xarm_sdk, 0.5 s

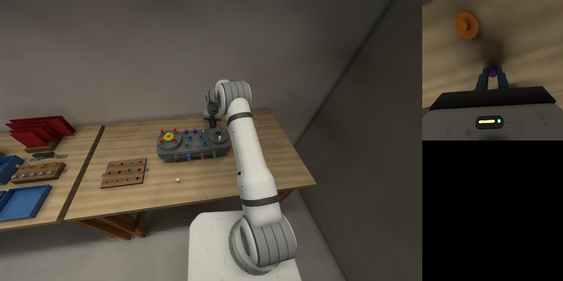R 725 97 24, 0 0 -100, -17 -99 1, 19. Base. Head -3 49. Camera 1 146 725, 65 -3 -76, -5 -100 0
arm.set_servo_cartesian([725.3, 97.2, 24.1, 179.7, 0.2, -9.9])
arm.set_gripper_position(144)
base.move(0.0, 0.0, 0.0)
head.move(-2.9, 49.4)

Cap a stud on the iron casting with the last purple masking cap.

arm.set_servo_cartesian([725.2, 97.3, 25.1, 179.7, 0.2, -9.9])
arm.set_gripper_position(121)
base.move(0.1, 0.0, 0.0)
